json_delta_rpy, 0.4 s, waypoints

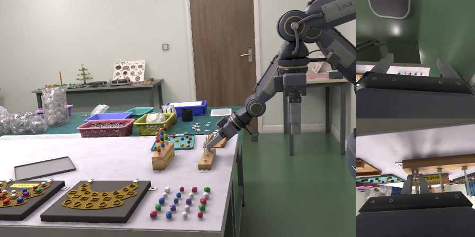R 643 -95 899, 77 3 -64, -4 100 0, 16. L 363 330 1079, 0 0 -100, 0 100 0, 110. Base. Camera 408 1239 1297, 25 -95 -21, -97 -23 -8

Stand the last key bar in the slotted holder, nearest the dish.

{"right": {"position": {"x": 0.2, "y": -0.3, "z": -7.6}, "grip": 0.00}, "left": {"position": {"x": -0.1, "y": 0.2, "z": 0.0}, "rotation": {"roll": 0.0, "pitch": -0.1, "yaw": 0.0}}}
